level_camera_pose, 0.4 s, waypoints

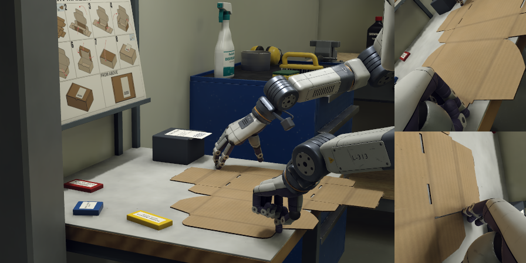R 119 457 1697, -2 92 40, -96 9 -26, 96, tips 15 -12 123, 21 109 123, 4 106 126, -12 107 122, -28 104 102. L 165 464 1220, -7 99 12, 47 14 -87, 0, tips 21 -44 80, 18 -46 124, 6 -43 74, -10 -41 66, -22 -39 59. Base. Camera 477, 0 22 98, 100 -1 0
R530614674498592540404509474096t500500500i500500500m500500500r500500500l500500500 L541616555493599512547514413000t500500500i500500500m500500500r500500500l500500500 B500500500

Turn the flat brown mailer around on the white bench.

R543615682499592540404510475096i500496502m500499500r500501500 L525616560494599512544514411000t500501500i499496501
